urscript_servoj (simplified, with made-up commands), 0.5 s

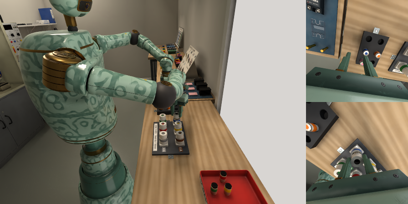R joints 74 11 -89 79 102 -101 -128, 470 -17 81, 0 0 -100, 74 -67 0, 34. L joints 101 37 -123 94 -105 72 -158, 483 224 105, 0 0 -100, -21 -98 0, 38. Torso joints 404. Base. Camera 235 -763 563, 13 88 -46, 98 -18 -6
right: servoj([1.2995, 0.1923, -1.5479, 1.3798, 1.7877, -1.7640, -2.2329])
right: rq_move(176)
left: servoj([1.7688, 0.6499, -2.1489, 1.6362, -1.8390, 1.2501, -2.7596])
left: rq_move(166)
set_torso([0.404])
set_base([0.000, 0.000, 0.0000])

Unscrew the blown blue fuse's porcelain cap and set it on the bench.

right: servoj([1.3316, 0.2031, -1.5433, 1.4101, 1.8287, -1.7923, -2.2071])
right: rq_move(199)
left: servoj([1.7691, 0.6502, -2.1490, 1.6370, -1.8394, 1.2500, -2.7590])
set_base([0.000, 0.000, 0.0007])
